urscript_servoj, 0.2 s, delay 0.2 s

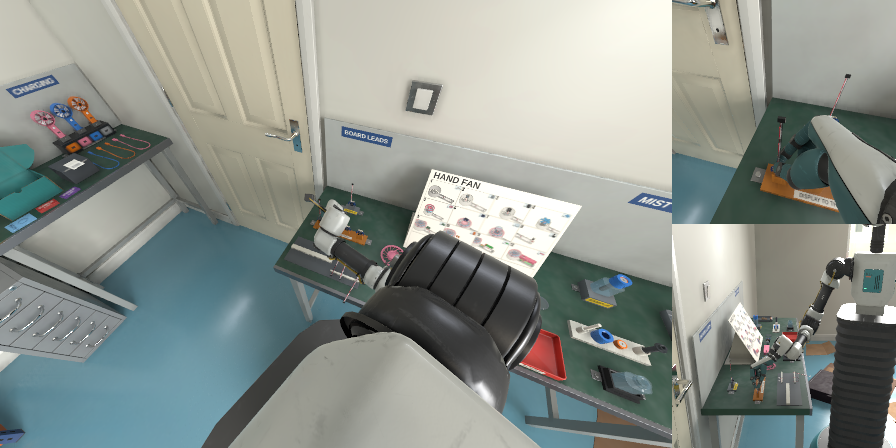R joints -4 22 91 -15 -53 101, 462 -441 864, 52 13 -84, 25 -97 0, 0, tips 15 42 124, 17 54 125, 7 45 66, -10 42 59, -21 40 54. Torso joints 444. Base. Head -48 52. Camera 40 -60 1540, 41 -46 -79, -74 -67 0
servoj([-0.0670, 0.3873, 1.5816, -0.2629, -0.9273, 1.7606])
rq_move(255)
set_thumb([0.015, 0.042, 0.124])
set_index([0.017, 0.054, 0.125])
set_middle([0.007, 0.045, 0.066])
set_ring([-0.010, 0.042, 0.059])
set_little([-0.021, 0.040, 0.054])
set_torso([0.444])
set_base([0.000, 0.000, 0.0000])
set_head([-0.8376, 0.9076])

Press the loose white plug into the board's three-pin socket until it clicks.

servoj([-0.0634, 0.3867, 1.5816, -0.2603, -0.9329, 1.7559])
rq_move(254)
set_thumb([0.016, 0.049, 0.122])
set_index([0.018, 0.048, 0.123])
